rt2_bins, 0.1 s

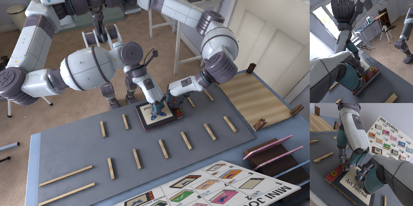R 729 60 848, 0 0 -100, 100 10 0, 0, tips 21 49 152, 33 69 154, 8 68 153. L 749 153 851, -3 -11 -99, 30 95 -11, 0, tips 22 -46 153, 35 -74 156, 8 -55 149. Base. Camera 1129 -100 1449, -56 23 -80, 41 91 -3

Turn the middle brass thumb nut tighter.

0 128 128 128 128 128 128 255 128 128 128 128 128 128 128 128 128 128 128 128 128 128 128 255 128 132 129 128 125 129 128 127 128 128 128 128
